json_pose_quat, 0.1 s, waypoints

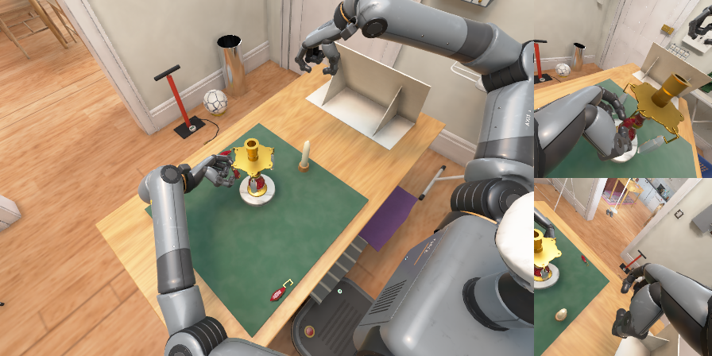R 571 -274 341, -11 -4 -99, 98 16 -11, 16, tips 17 23 107, 26 69 109, 6 44 74, -13 40 66. L 598 32 149, -65 -57 -50, -72 67 17, 4, tips 18 -31 107, 25 -58 109, 6 -44 73, -13 -40 64. Camera 240 243 762, 39 -37 -84, -72 -70 -3
{"right": {"position": [0.571, -0.274, 0.341], "rotation": [0.027, -0.646, -0.761, 0.052], "gripper": 0.016, "thumb": [0.017, 0.023, 0.107], "index": [0.026, 0.069, 0.109], "middle": [0.006, 0.044, 0.074], "ring": [-0.013, 0.040, 0.066]}, "left": {"position": [0.598, 0.032, 0.149], "rotation": [0.483, 0.382, -0.777, 0.131], "gripper": 0.004, "thumb": [0.018, -0.031, 0.107], "index": [0.025, -0.058, 0.109], "middle": [0.006, -0.044, 0.073], "ring": [-0.013, -0.040, 0.064]}}

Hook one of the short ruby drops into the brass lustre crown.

{"right": {"position": [0.571, -0.275, 0.341], "gripper": 0.017, "thumb": [0.016, 0.023, 0.107], "index": [0.026, 0.069, 0.108], "middle": [0.006, 0.044, 0.075], "ring": [-0.013, 0.041, 0.066]}, "left": {"position": [0.597, 0.031, 0.149], "rotation": [0.481, 0.394, -0.771, 0.138], "gripper": 0.000, "thumb": [0.017, -0.033, 0.107], "index": [0.025, -0.055, 0.108], "middle": [0.006, -0.044, 0.070], "ring": [-0.013, -0.041, 0.062]}}
